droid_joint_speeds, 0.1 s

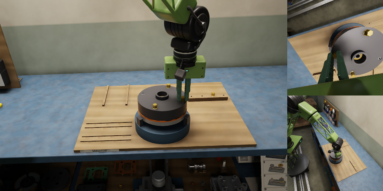R joints 13 34 101 0 46 135, 821 -181 127, 0 0 -100, -52 85 0, 11. Torso joints 577. Base. Camera 218 -441 538, 71 48 -51, 54 -84 -4

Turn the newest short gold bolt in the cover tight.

[-0.01, 0.00, 0.00, -0.05, 0.01, 1.35, 0.92, 0.000, 0.000, 0.000, 0.00]
